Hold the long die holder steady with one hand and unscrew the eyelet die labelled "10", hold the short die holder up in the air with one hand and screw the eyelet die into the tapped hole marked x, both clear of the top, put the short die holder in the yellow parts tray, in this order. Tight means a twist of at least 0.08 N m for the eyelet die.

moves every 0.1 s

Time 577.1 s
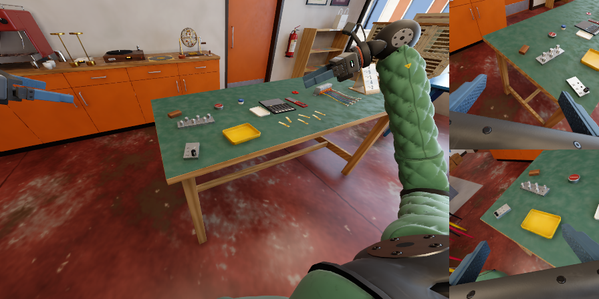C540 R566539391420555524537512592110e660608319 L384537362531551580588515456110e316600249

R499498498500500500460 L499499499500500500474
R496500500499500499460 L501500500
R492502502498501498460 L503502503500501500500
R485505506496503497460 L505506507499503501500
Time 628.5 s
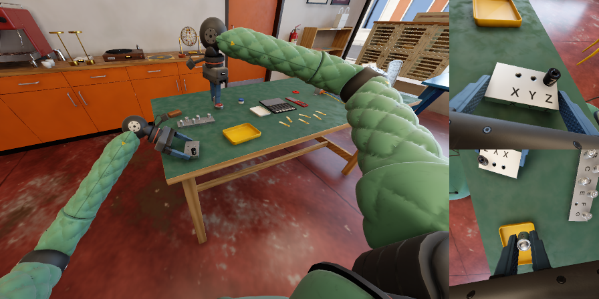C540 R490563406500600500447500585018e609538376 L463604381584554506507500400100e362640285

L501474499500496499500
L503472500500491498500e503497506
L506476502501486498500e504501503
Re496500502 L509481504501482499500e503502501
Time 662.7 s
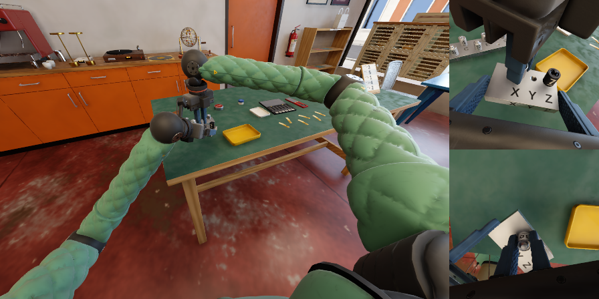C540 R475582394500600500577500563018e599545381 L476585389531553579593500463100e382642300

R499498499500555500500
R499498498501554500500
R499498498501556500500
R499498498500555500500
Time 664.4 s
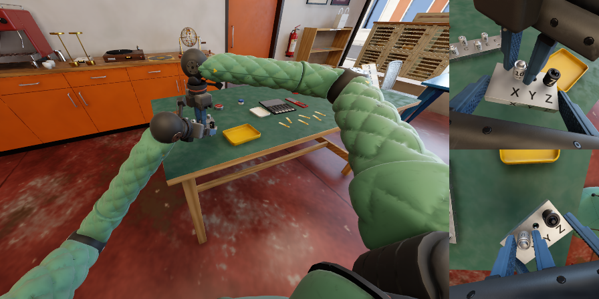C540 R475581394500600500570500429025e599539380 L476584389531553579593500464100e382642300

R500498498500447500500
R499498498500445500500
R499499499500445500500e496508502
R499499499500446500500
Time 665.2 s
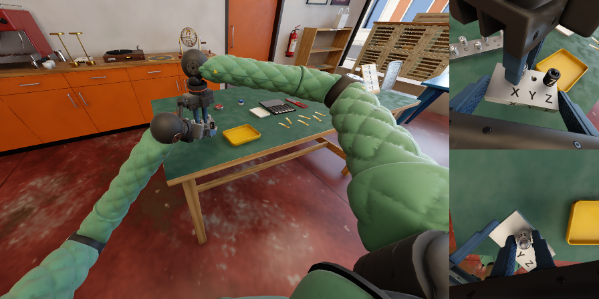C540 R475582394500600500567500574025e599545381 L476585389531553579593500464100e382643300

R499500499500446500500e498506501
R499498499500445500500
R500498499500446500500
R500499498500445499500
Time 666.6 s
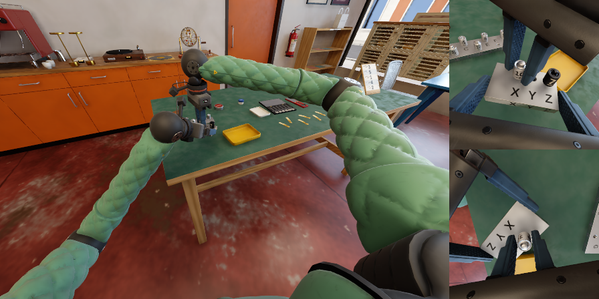C540 R475582394500600500447500585018e598547381 L476584389531553579593500463100e382642300

R500498499
R500498499500504500500
R500498499500523500500
R500498498500543500500e499497500
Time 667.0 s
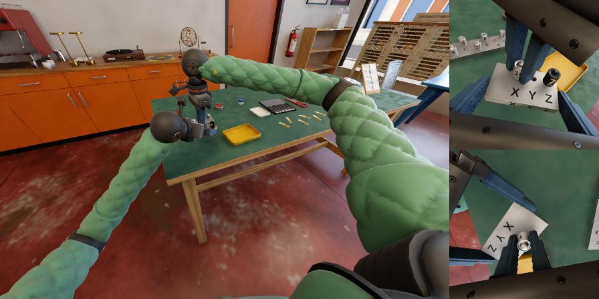C540 R475582394500600500459500591018e598547381 L476584389531553579593500463100e382642301

R499498498500552500500
R499498499500554500500
R500498499500555500500
R500499498500555500500
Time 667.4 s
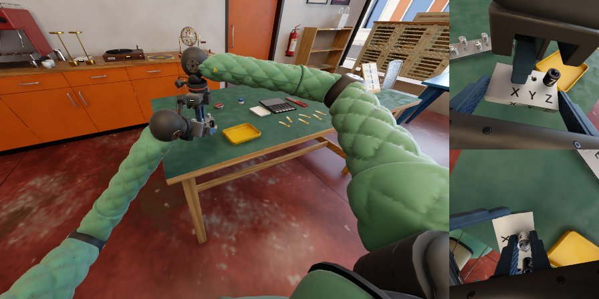C540 R475581394500600500536500593018e599544381 L476583389531554579593500463100e382641301

R500498498500555500500e497498501
R499498498500555500500
R499498498500555500500
R499499498500555500500e499497500
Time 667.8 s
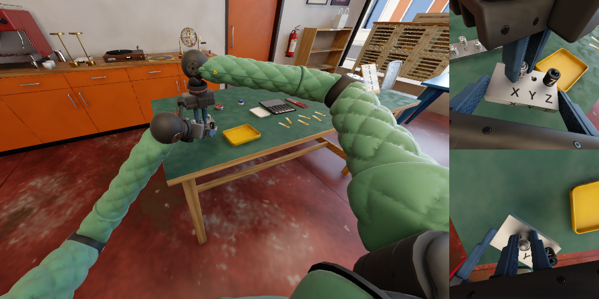C540 R475582394500600500593500536018e599544381 L476585388531553579593500463100e382642300

R499498499501554500500
R500498498501555500500
R500498498500554500500
R500499498500555501500
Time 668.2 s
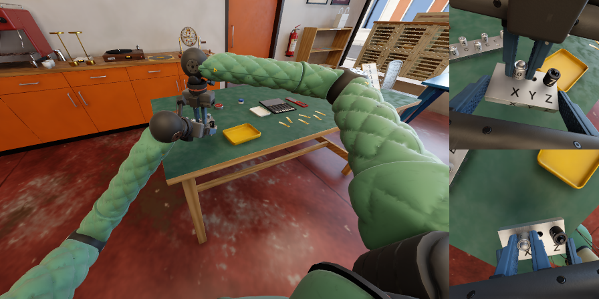C540 R475581394500600500591500459018e599540380 L476584388531553579593500463100e382642301

R499499498500555500500e497496501
R499498498500550500500
R499498498501531500500
R499499498501512500500
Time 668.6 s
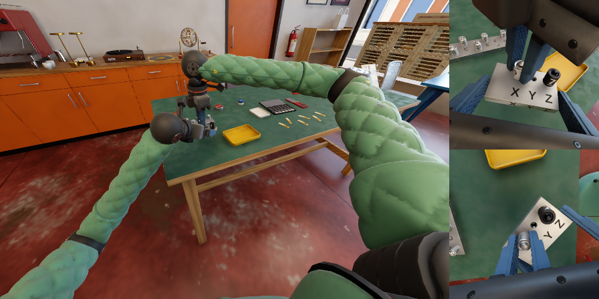C540 R475582394500600500545500411018e599539380 L476585389531553579593500464100e382643300

hold
hold
R499498499500499500510
R499497499500495500507
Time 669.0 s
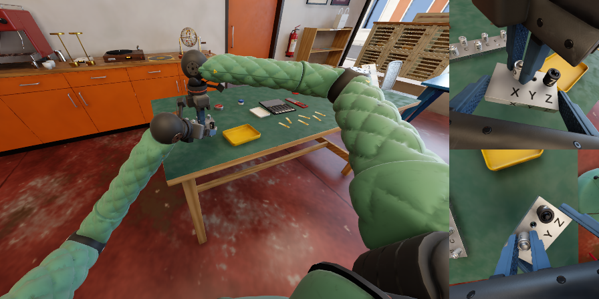C540 R475582394501600500544499410018e599539380 L476585389531553579593500464100e382643300

R499497498500477500500
R500497498500458501500
R500497499500449500500
R500498499501446500500e498506501
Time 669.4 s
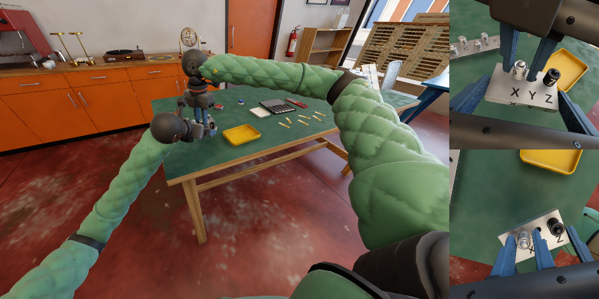C540 R475582394500600500588500452025e599541380 L476585389531553579593500464100e382642300

R499499498501446500500
R499498499500445500500
R499498499500446500500
R500499498500446500500
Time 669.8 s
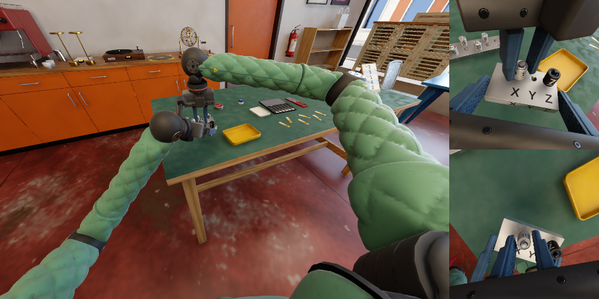C540 R475581394500600500595500532025e599542380 L476584389531553579593500464100e382642301

R500499498500446500500e498506501
R499498499500446500500
R499498499501445500500
R499498499501446500500
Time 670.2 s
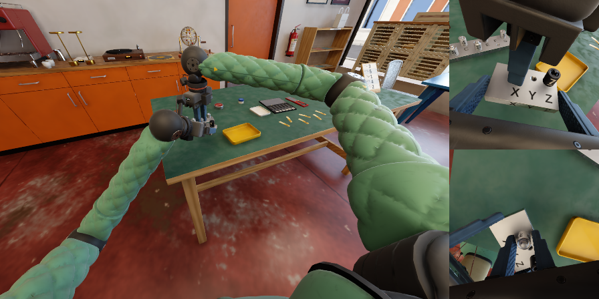C540 R475580394500600500552500585025e599543381 L476583389531553579593500464100e382641301

R500498498500445499500e496505502
R500499498500446499500
R499499498500445500500
R499501499500448500500
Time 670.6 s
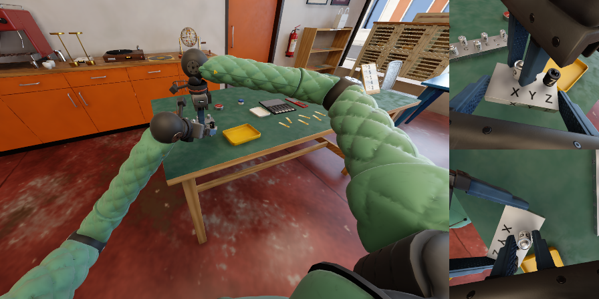C540 R475581394500600500464500593025e599546381 L476585389531553579593500464100e382642300

R499499499500468500500
hold
hold
hold
R499498499500500500475
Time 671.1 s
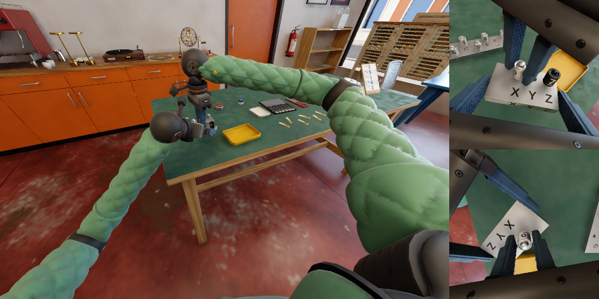C540 R475581394500600500447500585025e598547381 L476584389531553579593500464100e382642300

hold
hold
hold
R500499498500512500500
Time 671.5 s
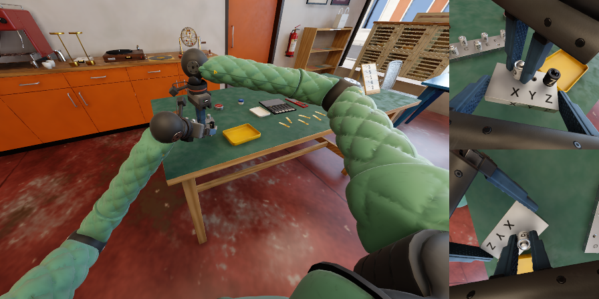C540 R475581394500600500447500585018e598547381 L476584389531553579593500464100e382642300

R500499498500534500500e499497500
R499499498500549500500
R499498499500554500500
R499498499500555500500
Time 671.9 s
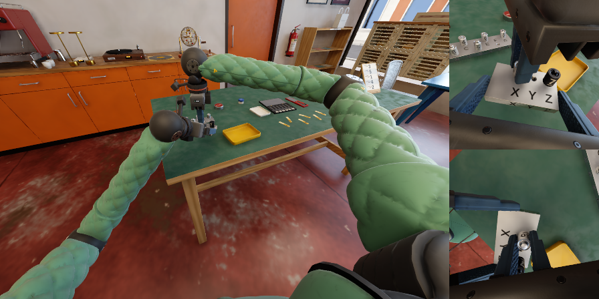C540 R475581394500600500506500600018e599545381 L476584389531554579593500464100e382642301

R500499499501556500500
R500499498501556500500
R499499498500554500500e498498501
R499498498500554500500
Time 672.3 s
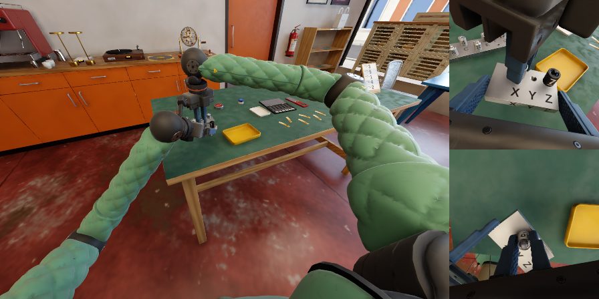C540 R475582394500600500577500563018e599544381 L476585389531553579593500463100e382642300

R499498498501554500500
R499500498501555501500e499500500
R499499499500555501500
R500498499500555500500
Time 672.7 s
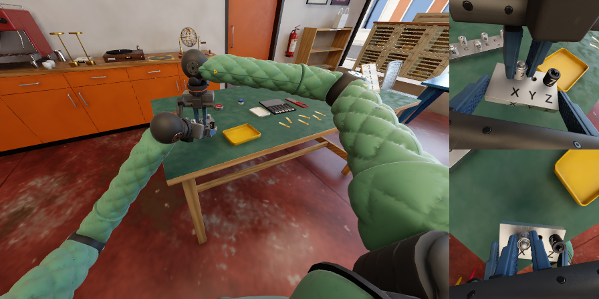C540 R475582394500600500599500487018e599542380 L476585389531553579593500463100e382642300

R500498499501554500500e499495500
R499499498501555500500
R499498498500554500500
R499498499500542500500
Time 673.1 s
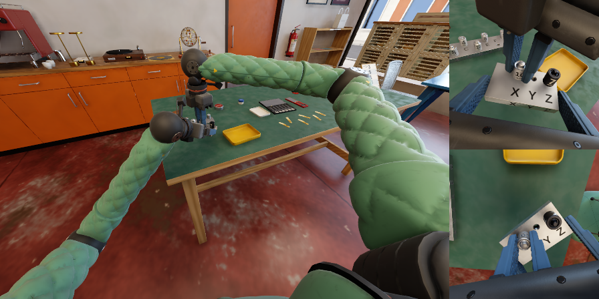C540 R475581394500600500559500420018e599539380 L476584389531553579593500464100e382642301

R500499499501522500500
hold
hold
hold
R499498499500499500510
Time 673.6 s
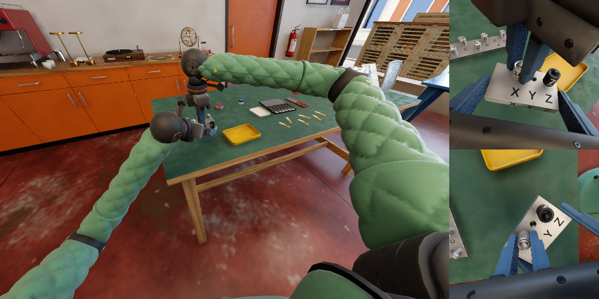C540 R475582394500600500543500410018e599539380 L476584389531553579593500463100e382642300

R499498499500495500507
R499498499501477500500
R499497498501458500500
R500497498500448500500e496507502
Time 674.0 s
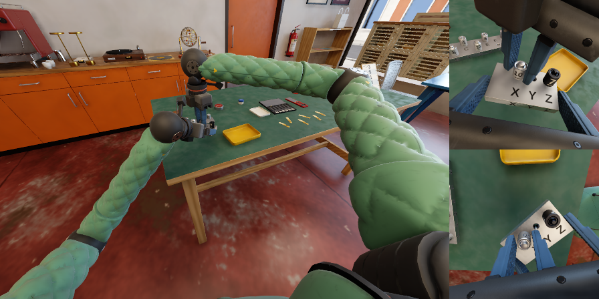C540 R475581394500600500570500428025e599540380 L476584389531553579593500464100e382642301

R500498498500446500500
R500499499500445500500
R499499499500446500500e495508502
R499498499500445500500
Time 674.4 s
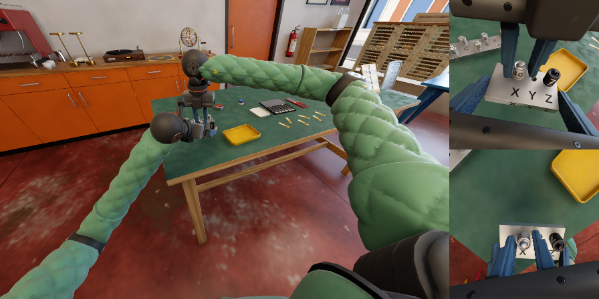C540 R475582394500600500600500502025e599543380 L476585389531553579593500464100e382642300

R499498498500446500500
R499498498500445500500
R499498499501446500500e498504501
R500499499501446500500
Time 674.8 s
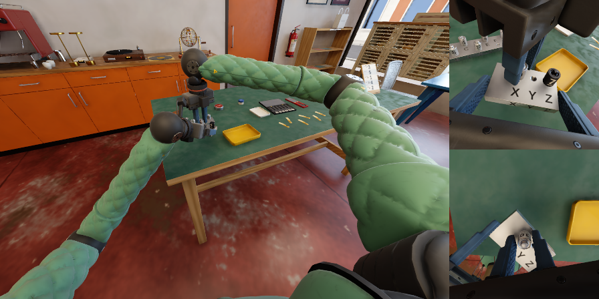C540 R475581394500600500568500574025e599544381 L476585389531553579593500464100e382642300

R500498498500446500500
R499498498500446500500
R499499499500445500500
R500500499500445499500e495507502
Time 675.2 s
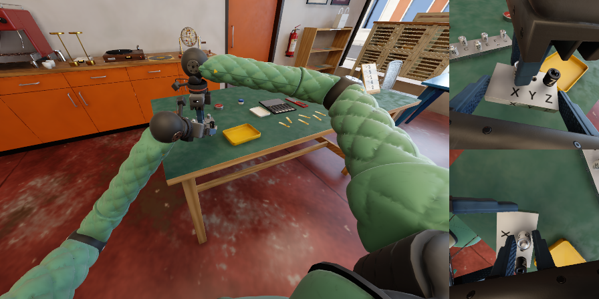C540 R475581394500600500503500600025e599546381 L476584389531553579593500464100e382642301

R500500498500450499500
R499499498500469500500
hold
hold
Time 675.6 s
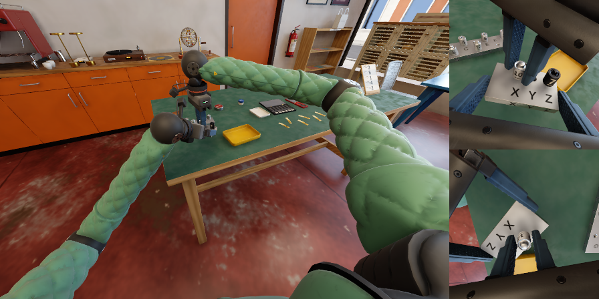C540 R475582394500600500447500585025e598548381 L476585389531553579593500464100e382643300

R499498499500500500500
hold
hold
R500499498500500500475
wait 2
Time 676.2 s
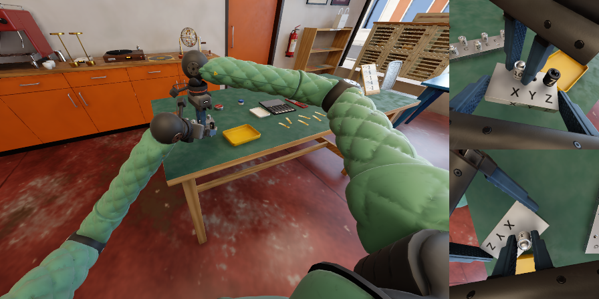C540 R475583394500600500447500585018e598548381 L476585389531553579593500464100e382643300

hold
R499498499501504500500
R499498499501523500500
R499498498500543500500e498498500
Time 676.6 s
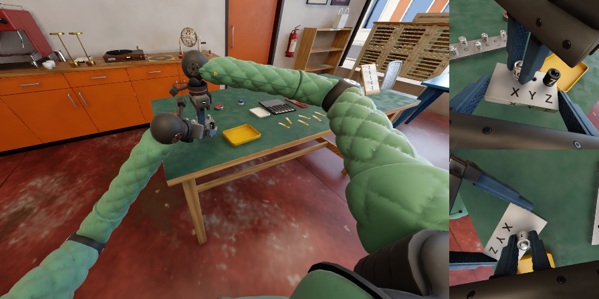C540 R475582394500600500467500595018e598548381 L476585389531553579593500464100e382642300

R499498498500552500500 Le500502501
R499498499500555500500
R499496499501554500500
R500500498500554500500
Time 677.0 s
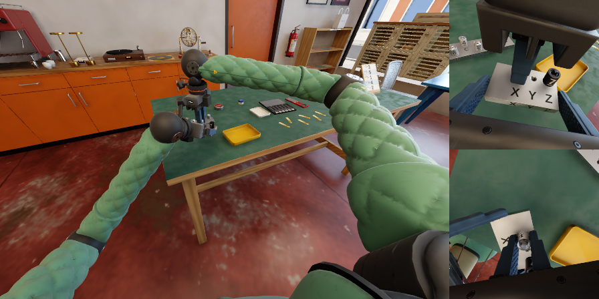C540 R475582394500600500546500589018e599544381 L476584389531553579593500464100e382642301

R500498499500555500500
R499498499501555500500
R499498499501555500500
R499498498500555500500
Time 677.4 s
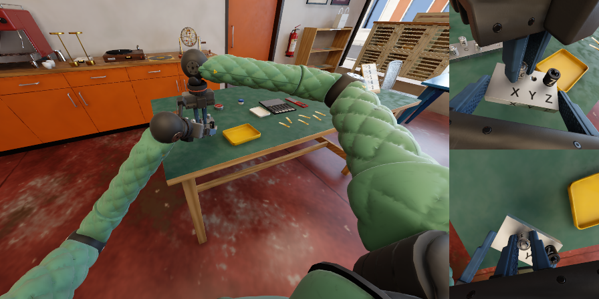C540 R475582394500600500596500527018e599543381 L476584389531553579593500464100e382642300

R499498498500555500500e500496500
R499498499501554500500
R499498499501555500500
R499498498500555500500
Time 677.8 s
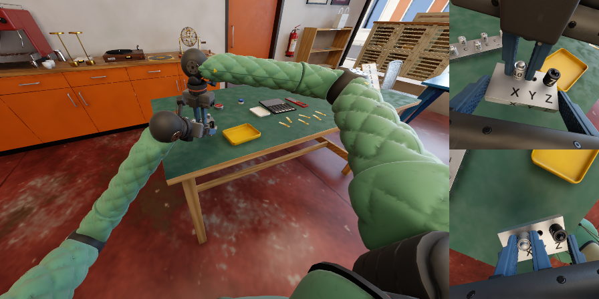C540 R475581394501600500587500450019e599541380 L476584389531553579593500463100e382642301

R499498498500555501500
R500498498500552500500
R500498499500533500500e497499501
R499498499500512500500
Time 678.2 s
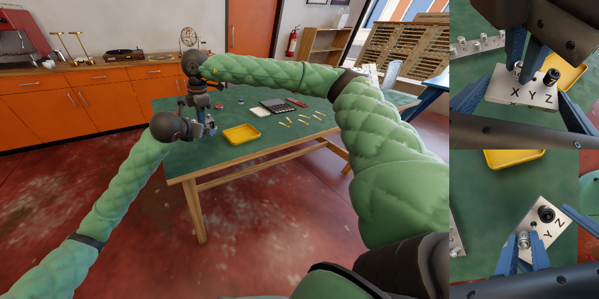C540 R475582394501600500544500410018e599540380 L476584389531553579593500463100e382642300

hold
hold
R499498499500500500516
hold
hold
